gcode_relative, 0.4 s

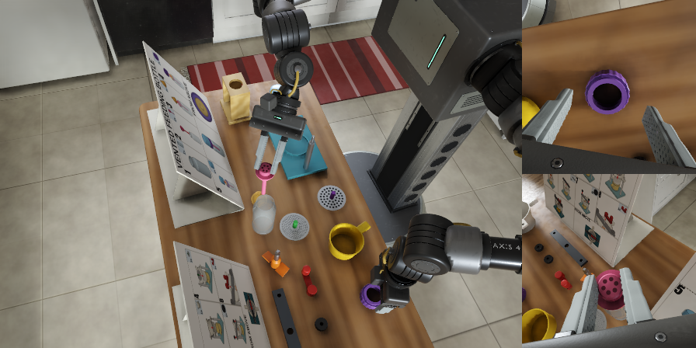R 596 199 259, 46 60 -65, 79 -61 0, 25. L 407 488 64, 0 0 -100, 45 89 0, 77. Camera 791 629 983, -21 -49 -85, -94 33 4

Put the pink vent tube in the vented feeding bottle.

T1 G91 G1 X0.2 Y15.6 Z-49.5 A0.0 B0.0 C0.0 S0.0
